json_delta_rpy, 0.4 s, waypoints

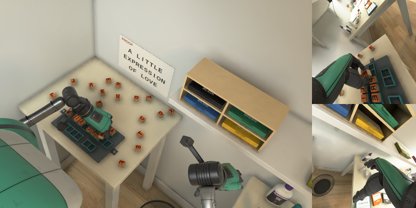R 544 -54 274, 0 0 -100, 100 0 0, 96, tips 15 -12 123, 21 106 124, 4 106 125, -13 107 122, -28 104 102. L 361 361 67, 16 14 -98, -63 77 1, 6, tips 15 -32 124, 16 -62 125, 6 -45 63, -10 -42 56, -22 -41 51. Base. Camera 132 -235 1060, 39 50 -77, 87 -47 13

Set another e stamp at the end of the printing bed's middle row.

{"right": {"position": {"x": -0.1, "y": -0.1, "z": -0.5}}, "left": {"position": {"x": 11.3, "y": -27.9, "z": -16.1}, "rotation": {"roll": -0.6, "pitch": -0.1, "yaw": -15.5}, "grip": 0.00, "thumb": {"thumb_x": 1.1, "thumb_y": -13.5, "thumb_z": -4.0}, "index": {"index_x": 1.4, "index_y": 12.0, "index_z": -4.3}, "middle": {"middle_x": 0.0, "middle_y": -0.1, "middle_z": 0.0}, "ring": {"ring_x": -0.2, "ring_y": -0.2, "ring_z": -0.4}, "little": {"little_x": 0.5, "little_y": 0.0, "little_z": 0.0}}, "base": {"forward": 0.1, "left": -0.2, "turn_left": 0.0}}
